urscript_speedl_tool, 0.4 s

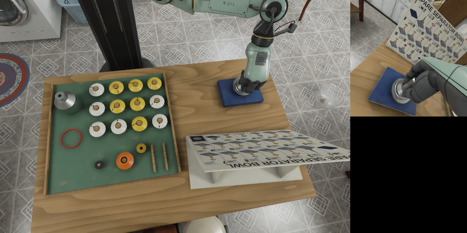R 315 620 380, -3 99 11, -1 10 -99, 12, tips 20 41 148, 30 72 149, 8 72 149, -13 52 67. Base. Camera 707, 6 94 35, 100 -6 0

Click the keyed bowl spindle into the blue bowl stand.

speedl(in_tool([0.003, 0.017, -0.001, 0.00, 0.00, 0.00]), a=5)
rq_move(255)
set_thumb([0.000, 0.000, 0.000])
set_index([0.000, 0.000, 0.000])
set_middle([0.000, 0.000, 0.000])
set_ring([0.000, 0.000, 0.000])
set_base([0.000, 0.000, 0.000])
